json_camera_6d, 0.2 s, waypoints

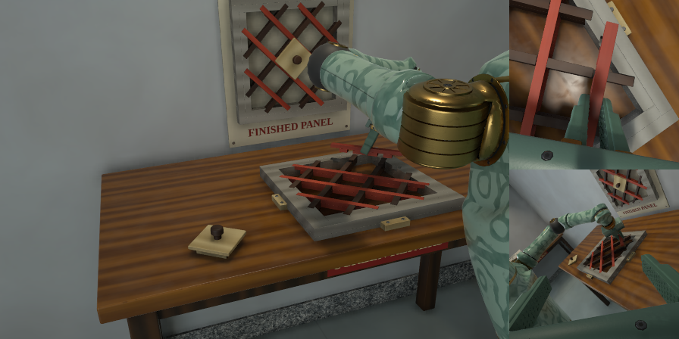R 817 -235 856, -94 8 33, 33 1 94, 110. L 295 -56 1167, -29 80 52, 47 -36 81, 13. Base. Camera 484, -5 -92 -38
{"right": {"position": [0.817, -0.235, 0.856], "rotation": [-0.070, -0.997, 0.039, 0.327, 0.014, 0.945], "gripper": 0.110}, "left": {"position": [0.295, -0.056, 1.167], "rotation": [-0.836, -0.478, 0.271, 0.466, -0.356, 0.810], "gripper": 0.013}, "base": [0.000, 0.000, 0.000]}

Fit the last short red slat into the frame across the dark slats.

{"right": {"position": [0.817, -0.235, 0.856], "rotation": [-0.070, -0.997, 0.038, 0.328, 0.013, 0.945], "gripper": 0.110}, "left": {"position": [0.294, -0.033, 1.177], "rotation": [-0.843, -0.457, 0.283, 0.466, -0.358, 0.809], "gripper": 0.000}, "base": [-0.001, -0.001, 0.001]}
